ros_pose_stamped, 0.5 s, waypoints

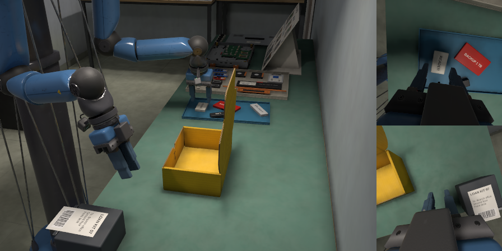R 404 -270 144, 38 0 -92, 0 -100 0, 27. L 332 363 56, -3 21 -98, 99 15 0, 53. Base. Camera 841 -891 657, -36 80 -47, 92 40 -2
right_pose: {position: {x: 0.4041, y: -0.2703, z: 0.1437}, orientation: {x: -0.981, y: 0.000, z: -0.196, w: 0.000}}
right_gripper: {position: 0.0265}
left_pose: {position: {x: 0.3320, y: 0.3626, z: 0.0560}, orientation: {x: -0.649, y: -0.754, z: -0.070, w: 0.078}}
left_gripper: {position: 0.0531}
base: {forward: 0.0000, left: 0.0000, turn_left: 0.000}

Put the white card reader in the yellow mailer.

right_pose: {position: {x: 0.4042, y: -0.2702, z: 0.1437}, orientation: {x: -0.981, y: 0.000, z: -0.196, w: 0.000}}
left_pose: {position: {x: 0.3321, y: 0.3661, z: 0.0230}, orientation: {x: -0.652, y: -0.751, z: -0.070, w: 0.078}}
left_gripper: {position: 0.0326}
base: {forward: 0.0000, left: -0.0002, turn_left: 0.000}
